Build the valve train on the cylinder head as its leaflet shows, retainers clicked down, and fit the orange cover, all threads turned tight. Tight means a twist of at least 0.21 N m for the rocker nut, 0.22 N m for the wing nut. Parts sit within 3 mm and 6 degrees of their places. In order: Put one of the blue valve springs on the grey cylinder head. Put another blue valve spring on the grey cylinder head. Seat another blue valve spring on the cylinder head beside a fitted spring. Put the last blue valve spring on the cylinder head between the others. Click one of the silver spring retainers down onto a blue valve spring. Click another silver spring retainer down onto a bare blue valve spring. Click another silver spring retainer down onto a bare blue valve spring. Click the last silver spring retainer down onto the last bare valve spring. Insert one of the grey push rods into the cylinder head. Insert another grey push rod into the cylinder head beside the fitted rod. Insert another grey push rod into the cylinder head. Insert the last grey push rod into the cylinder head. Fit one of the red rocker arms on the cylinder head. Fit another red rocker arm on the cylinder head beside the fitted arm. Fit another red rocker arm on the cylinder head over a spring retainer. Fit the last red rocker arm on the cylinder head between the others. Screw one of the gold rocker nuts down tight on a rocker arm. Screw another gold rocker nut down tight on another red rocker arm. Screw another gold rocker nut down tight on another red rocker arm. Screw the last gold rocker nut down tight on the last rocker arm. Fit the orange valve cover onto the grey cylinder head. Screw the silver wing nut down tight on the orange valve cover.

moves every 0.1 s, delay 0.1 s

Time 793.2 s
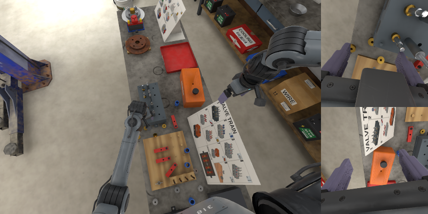C569 R578642319500600500407500463094e632537283 L475708309500600500593500537094e460645221 E479569

hold
R500497500 L500497500
R500491500e500491500 L500491500e500491500
R500483500e500482501 L500483500e500482500
R500477501e500478500 L500477501e500478500
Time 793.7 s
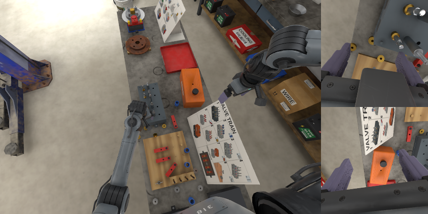C569 R578640319500600500407500463094e632537282 L475706309500600500593500537094e460645220 E479569

R500474500e501478498 L500474500e500479500
R500477500e500479499 L500477500e500480500
R500481500e500480500 L500481500e500480500
R500481500e500480500 L500481500e500480500
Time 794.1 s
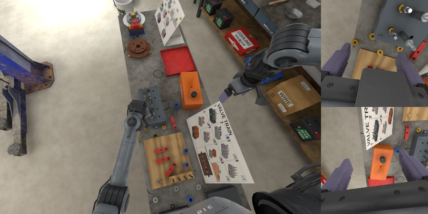C568 R577638316500600500406500465094e630536277 L474704308500600500594500535094e457644219 E479569

R500483500e500481501 L500483500e500480500
R500489500e499485502 L500489500e500482500
hold
hold
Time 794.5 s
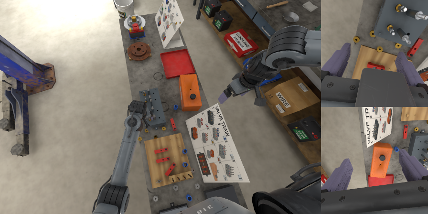C569 R577641314500600500407500463094e630537277 L473707304500600500593500537094e459645215 E479569

hold
R500499500
L500500500
L500494500
L500480500
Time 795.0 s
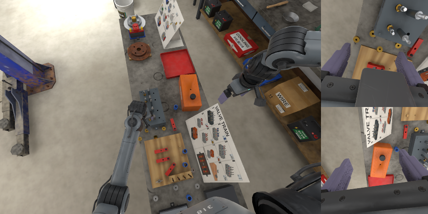C569 R577641314500600500407500463094e630537277 L473707304500600500593500537094e459645215 E479569

L500467500
L500459500
L500457500
L500462500
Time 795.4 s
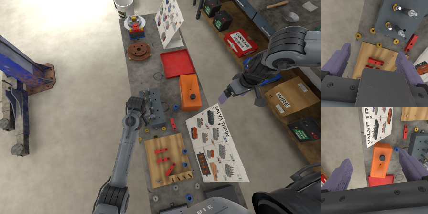C569 R577641314500600500407500463094e630537277 L473694304500600500593500537094e459645215 E479569

L500473500
L500488500
L500497500
hold
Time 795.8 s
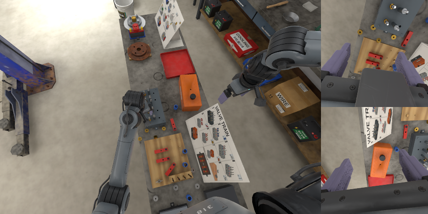C569 R577641314500600500407500463094e630537277 L473682304500600500593500537094e459644216 E479569

hold
Le496500501
hold
Le493499503
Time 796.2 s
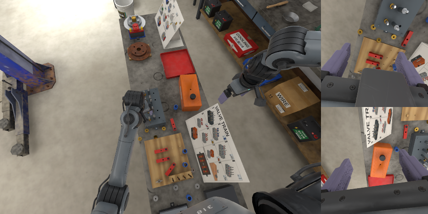C569 R577641314500600500407500463094e630537277 L473682304500600500593500537094e458644216 E479569

hold
Le493498504
hold
hold
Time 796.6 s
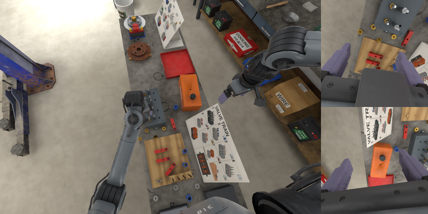C569 R577641314500600500407500463094e630537277 L473682304500600500593500537094e456644217 E479569

hold
B501501502
B504507509
B510517522
B515527537
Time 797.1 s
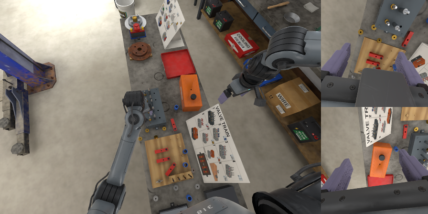C569 R576641314500600500407500462094e629537278 L472682304500600500593500538094e454643217 E479569

B520536549
B524543558
B527549565
B528552570
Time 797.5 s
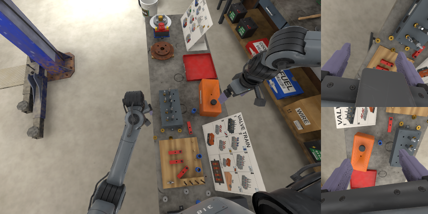C568 R573640321500600500408500460094e627536286 L469681308500600500592500540094e454642222 E479569

B528553571
B527552569
B526549565
B523543558
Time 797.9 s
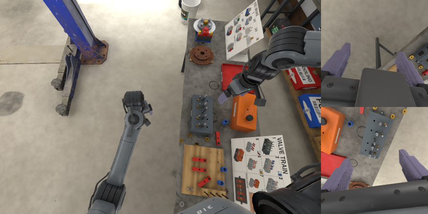C569 R567641316500600500408500461094e621536281 L463682304500600500592500539094e447643217 E479569

B519536549
B515527537
B510517524
B504506510
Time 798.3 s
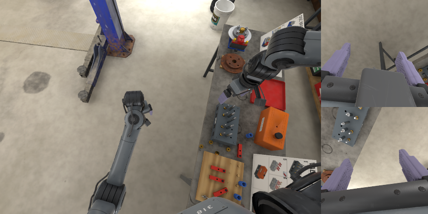C568 R577641326500600500408500462094e631536290 L474682314500600500592500538094e457643228 E479569

hold
hold
hold
hold
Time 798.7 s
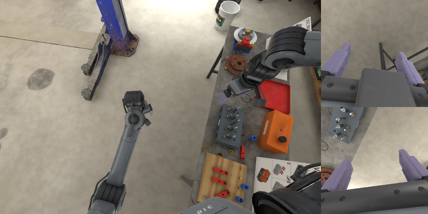C569 R579642312500600500407500464094e632537275 L476683303500600500593500536094e457644217 E479569

hold
E499500
E486500
E460500
E427499
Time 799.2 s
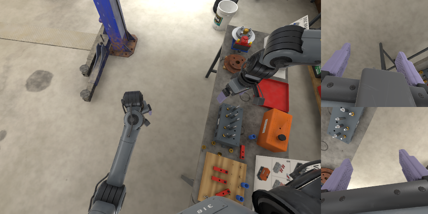C569 R576642317500600500407500462094e630538281 L472683306500600500593500538094e455644220 E477569

E396499
E373498
E361498
E361498
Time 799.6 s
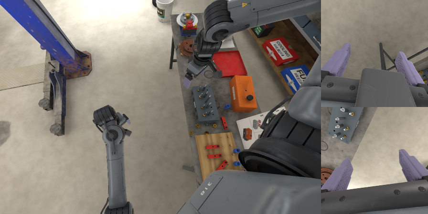C569 R536643342500600500429500430094e599538329 L444684292500600500571500571094e461645206 E450568

E374499
E398499
E431499
hold
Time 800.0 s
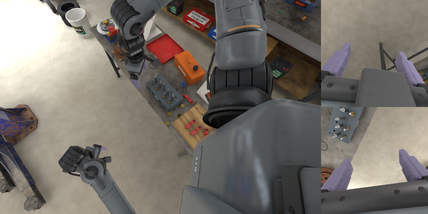C568 R478643347500600500479500402094e539539371 L429684256500600500521500598094e490646193 E420568

hold
hold
hold
hold
hold
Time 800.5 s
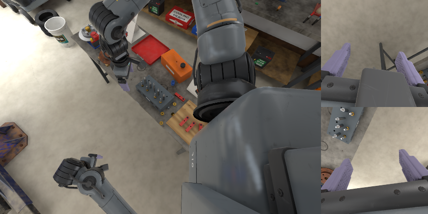C568 R464644343500600500491500400094e522539375 L427684246500600500509500600094e496646191 E415568

hold
R506513511500498500460
R512526523500497500460
R520533530500496500460
R526536532500494500460e529525510
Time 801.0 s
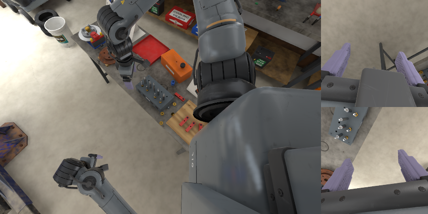C568 R468651350500600500494500400083e525544377 L427684246500600500508500600094e496646191 E415568

R531534529500494500468e520504502
R532530526500495500500e513488498
R535529525500495500500e508483496
R541530525501494500500e506485496
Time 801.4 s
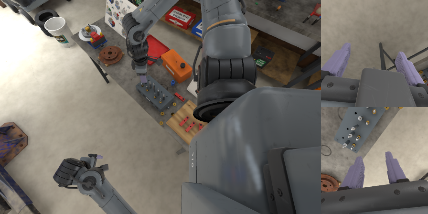C568 R482666363500600499503499400044e534548379 L427685246500600500508500600094e496646191 E415568

R546529523501494500500
R548528519500495500500
R550528515500495500500
R552528510500495500500
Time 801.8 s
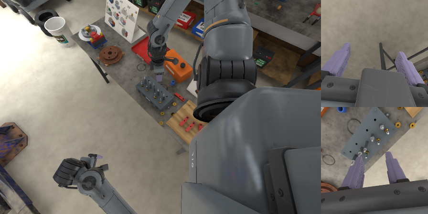C568 R502679372500600500512500401044e537543378 L427684246500600500508500600094e496646191 E415568

R553526503500495500500
R553525495500495500500
R551526488500495501500e498516504
R551527484500495500500e499523505
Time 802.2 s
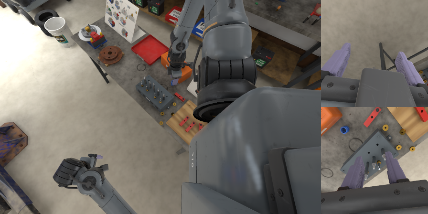C568 R526691372500600500520500402044e538546378 L427684246500600500508500600094e496646191 E415568

R549527479500496500500
R545527474500496500500
R541528469500495500500
R535529464500495500500
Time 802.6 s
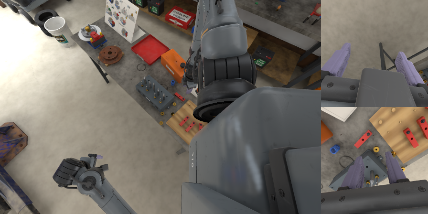C568 R547703362500600500527500404044e540558381 L427684246500600500508500600094e496646191 E415568

R530529463500496500500
R524529464500496500500
R526531475500496500500
R533534488500496500500
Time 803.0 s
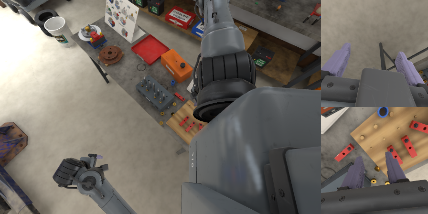C568 R560717346500600499534499406044e547577381 L427684246500600500508500600094e496646191 E415568

R538536497500496500500
R538537500500497500500
R531534501500498500500
R522528500500498500500
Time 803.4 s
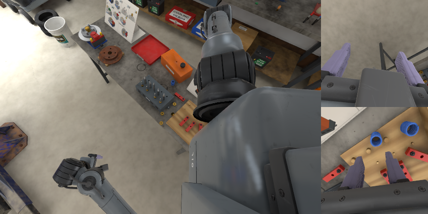C568 R576733345500600499539499408044e556594376 L427684246500600500508500600094e496646191 E415568

R511517501
R504506500
R500501501
hold
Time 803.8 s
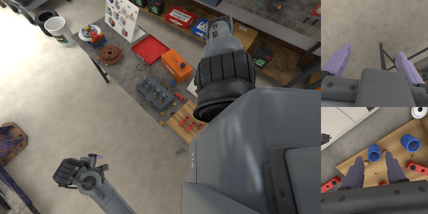C568 R580739345500600499540500408044e559601372 L427684246500600500508500600094e496646191 E415568

hold
R499504500501500500500
R499510501
R499513500
R499513500
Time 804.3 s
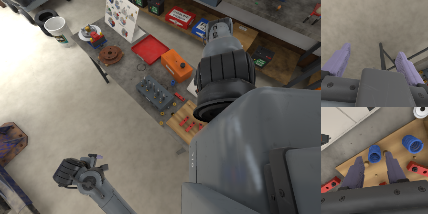C568 R580742345500600500540500408044e560603371 L427684246500600500508500600094e496646191 E415568

R500510500
R501506500
hold
hold
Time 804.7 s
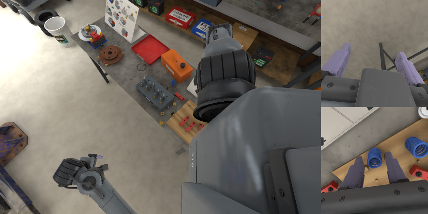C568 R580746345500600500540500408044e561607369 L427684246500600500508500600094e496646191 E415568

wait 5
R500500501500500500460
R500500501500500500460
R500500500500500500460
hold
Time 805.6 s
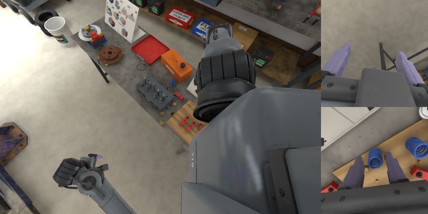C568 R580746346500600500540500408043e561607369 L427684246500600500508500600094e496646191 E415568

R500500500500500500471
hold
R499497500
R496485501
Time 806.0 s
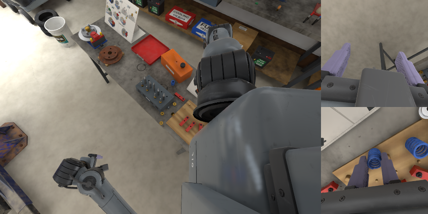C568 R580746345500600500540500408028e561607369 L427684246500600500508500600094e496646191 E415568

R489474503500499500500
R471470508500497500500
R455470512500496500500
R447471513500495500500
